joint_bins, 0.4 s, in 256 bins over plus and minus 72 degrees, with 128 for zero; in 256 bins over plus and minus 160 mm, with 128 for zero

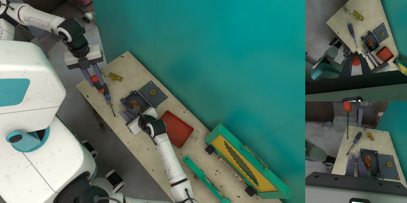R joints 54 48 -72 118 -98 50 -26, 386 -9 78, 6 71 -71, 100 -8 0, 10. L joints 102 51 -81 123 -68 87 132, 347 125 243, -2 -26 -97, 84 -53 12, 28. Torso joints 341. Base. Camera 158 -332 1049, 33 26 -91, 69 -72 4

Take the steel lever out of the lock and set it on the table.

119 132 124 134 118 121 131 1 128 128 128 128 128 128 128 0 128 128 128 128
